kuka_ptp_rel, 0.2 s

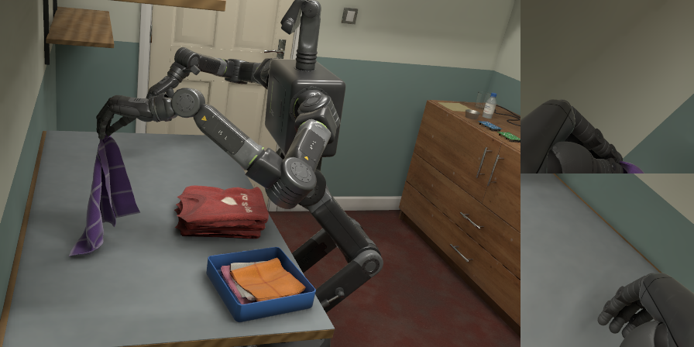R joints 39 73 -28 124 75 -67 25, 419 -278 146, -3 13 -99, 94 34 1, 31, tips 15 24 124, 21 70 126, 4 70 125, -13 70 122, -27 72 109. L joints 60 60 -33 101 61 -51 16, 603 323 298, 53 -15 -83, -81 22 -55, 0, tips 16 -42 126, 21 -53 126, 4 -48 125, -13 -47 122, -27 -49 109. Torso joints 276. Base. Camera 593 1613 784, -26 -88 -40, -96 23 13

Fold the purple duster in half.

R: PTP_REL {A1 1.59, A2 -3.19, A3 -0.57, A4 -1.79, A5 -2.04, A6 -2.08, A7 6.21}
R: GRIP(32.4)
R: SET_thumb({thumb_x -0.1, thumb_y -1.2, thumb_z 0.0})
R: SET_ring({ring_x 0.0, ring_y 1.1, ring_z 0.0})
L: PTP_REL {A1 0.90, A2 -2.37, A3 -0.02, A4 2.74, A5 -2.33, A6 -0.58, A7 2.52}
